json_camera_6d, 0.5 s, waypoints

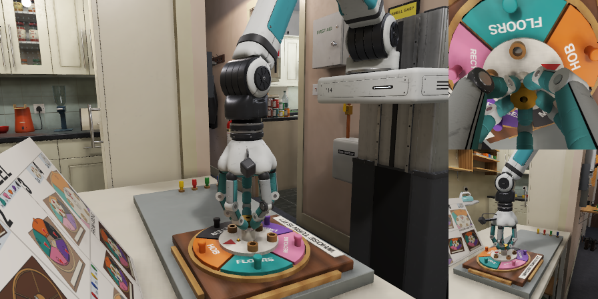R 45 127 565, 3 99 16, -54 -12 83, 22, tips 0 -18 146, 17 -9 146, 14 13 146, -9 17 146, -18 -3 146. Base. Camera 319, -3 -99 -16
{"arm": {"position": [0.045, 0.127, 0.565], "rotation": [-0.843, 0.112, -0.527, -0.538, -0.120, 0.835], "gripper": 0.022, "thumb": [0.000, -0.018, 0.146], "index": [0.017, -0.009, 0.146], "middle": [0.014, 0.013, 0.146], "ring": [-0.009, 0.017, 0.146], "little": [-0.018, -0.003, 0.146]}, "base": [0.000, 0.000, 0.000]}

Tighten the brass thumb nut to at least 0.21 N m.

{"arm": {"position": [0.044, 0.126, 0.564], "rotation": [-0.897, 0.094, -0.431, -0.441, -0.136, 0.887], "gripper": 0.007, "thumb": [0.000, 0.005, 0.131], "index": [-0.013, 0.009, 0.122], "middle": [-0.011, -0.008, 0.123], "ring": [0.006, -0.015, 0.122], "little": [0.015, -0.003, 0.123]}, "base": [0.000, 0.000, 0.000]}
